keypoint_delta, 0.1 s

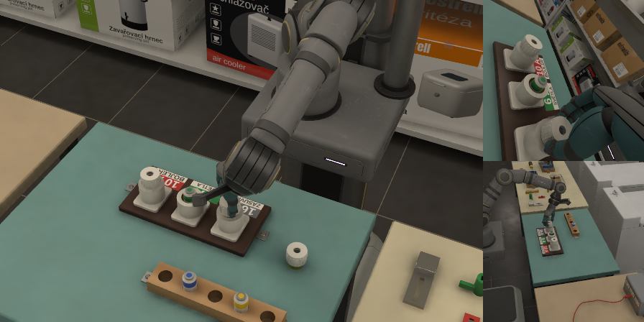R -18 853 784, -1 100 0, -21 -1 98, 26, tips 11 19 104, 18 57 105, 4 58 105. Base. Camera 1775, 0 69 72, 100 0 0

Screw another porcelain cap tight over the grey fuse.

R501499499492501515511501487t504522493i499488496m500492498 B500500500
